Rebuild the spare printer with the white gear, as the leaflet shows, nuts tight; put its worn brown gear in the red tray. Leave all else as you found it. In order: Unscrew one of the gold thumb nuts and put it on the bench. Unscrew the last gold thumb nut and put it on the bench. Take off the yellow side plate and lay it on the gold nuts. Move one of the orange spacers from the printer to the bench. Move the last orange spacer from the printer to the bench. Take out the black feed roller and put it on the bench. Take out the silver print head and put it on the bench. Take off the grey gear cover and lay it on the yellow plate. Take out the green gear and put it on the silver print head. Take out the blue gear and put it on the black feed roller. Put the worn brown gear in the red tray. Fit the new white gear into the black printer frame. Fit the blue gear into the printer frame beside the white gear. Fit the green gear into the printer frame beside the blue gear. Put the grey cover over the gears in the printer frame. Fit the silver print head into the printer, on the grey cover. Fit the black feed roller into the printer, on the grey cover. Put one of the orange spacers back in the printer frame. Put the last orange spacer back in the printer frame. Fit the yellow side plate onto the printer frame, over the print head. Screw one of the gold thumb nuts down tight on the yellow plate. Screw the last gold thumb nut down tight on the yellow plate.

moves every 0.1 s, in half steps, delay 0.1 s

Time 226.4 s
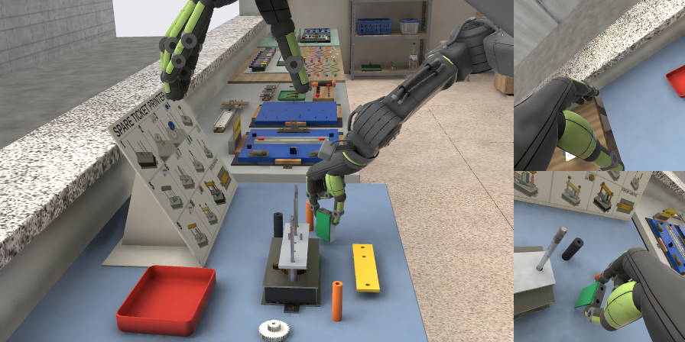C520 R528613510499600502437498578020t515521625i515567626m507545563r490542556l478542551e604539532 L495526390500600499600500495096t515512623i521394624m504394625r487393622l472396602e550511327

R499510502494500501500
hold
hold
Rt500511498i502489497r500501500
Rt500504499i501496499
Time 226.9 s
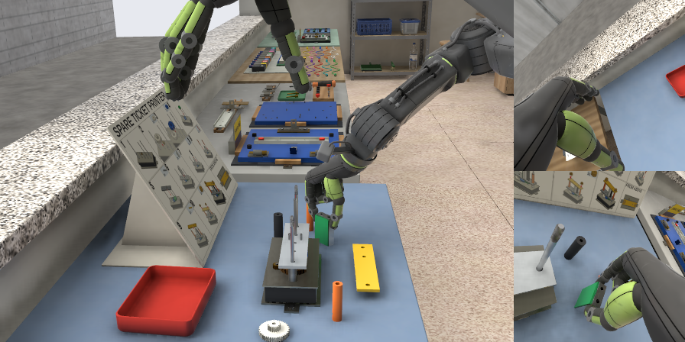C520 R528615511499600498437501577020t515521625i515567626m507545563r490542556l478542551e604539533 L495526391500600499600500495096t515512623i521394624m504394625r487393622l472396602e550511327

R503498499t500499500i500501500r500499500
Rt500497500i499503500r500499500
Rt501495500i500505500
Rt500490500i500513499m500499505r500499504l500498504
Rt500494500i500509500m500500506l500499503
